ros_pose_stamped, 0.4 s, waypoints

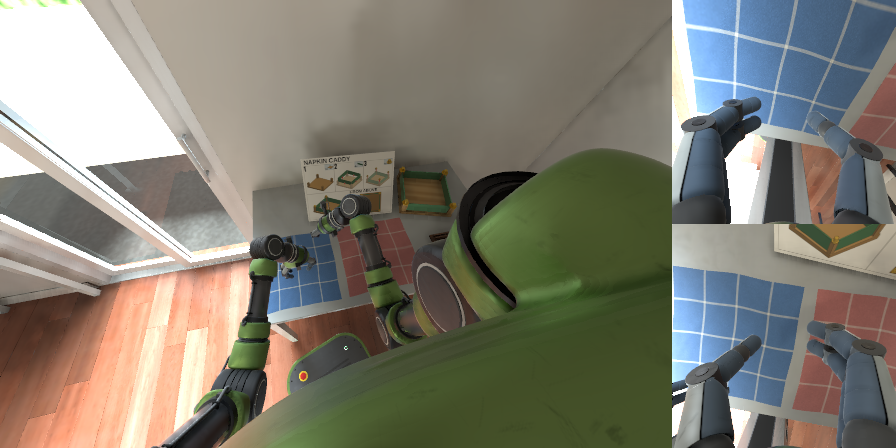R 505 -225 973, 35 0 -94, -6 -100 -2, 50, tips 0 -34 146, 12 33 147, -12 33 147. L 430 -71 925, 1 3 -100, -19 -98 -3, 50, tips 0 34 146, 12 -33 146, -12 -33 146. Base. Camera 93 -36 1726, 47 -27 -84, -50 -87 0
right_pose: {position: {x: 0.5046, y: -0.2254, z: 0.9730}, orientation: {x: -0.984, y: 0.033, z: -0.176, w: 0.004}}
right_gripper: {position: 0.0503}
right_thumb: {thumb_x: 0.0000, thumb_y: -0.0343, thumb_z: 0.1457}
right_index: {index_x: 0.0115, index_y: 0.0331, index_z: 0.1465}
right_middle: {middle_x: -0.0115, middle_y: 0.0330, middle_z: 0.1465}
left_pose: {position: {x: 0.4298, y: -0.0713, z: 0.9253}, orientation: {x: -0.995, y: 0.096, z: -0.002, w: 0.016}}
left_gripper: {position: 0.0501}
left_thumb: {thumb_x: 0.0000, thumb_y: 0.0343, thumb_z: 0.1456}
left_index: {index_x: 0.0115, index_y: -0.0329, index_z: 0.1462}
left_middle: {middle_x: -0.0115, middle_y: -0.0329, middle_z: 0.1461}
base: {forward: 0.0000, left: 0.0000, turn_left: 0.000}

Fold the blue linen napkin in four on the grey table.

right_pose: {position: {x: 0.6140, y: -0.1293, z: 0.8962}, orientation: {x: -0.989, y: 0.149, z: -0.018, w: -0.010}}
right_gripper: {position: 0.0505}
right_thumb: {thumb_x: 0.0000, thumb_y: -0.0346, thumb_z: 0.1457}
right_index: {index_x: 0.0115, index_y: 0.0331, index_z: 0.1461}
right_middle: {middle_x: -0.0115, middle_y: 0.0331, middle_z: 0.1461}
left_pose: {position: {x: 0.3762, y: -0.0335, z: 0.8772}, orientation: {x: -0.987, y: 0.159, z: -0.004, w: 0.010}}
left_gripper: {position: 0.0496}
left_index: {index_x: 0.0115, index_y: -0.0330, index_z: 0.1461}
left_middle: {middle_x: -0.0115, middle_y: -0.0334, middle_z: 0.1461}
